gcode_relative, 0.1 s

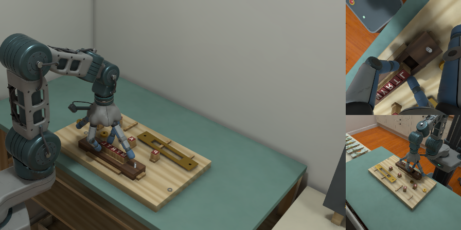R 485 39 81, 1 -2 -100, 99 17 1, 32, tips 0 -25 157, 120 0 142, 0 26 158, -121 0 141. Camera -205 -935 956, 61 59 -53, 74 -67 10

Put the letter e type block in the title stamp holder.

G91 G1 X0.5 Y0.1 Z3.0 A0.0 B0.0 C-0.5 S32.5
M100 (index) 0.7 0.0 -1.1
M100 (ring) -0.7 0.0 -1.0
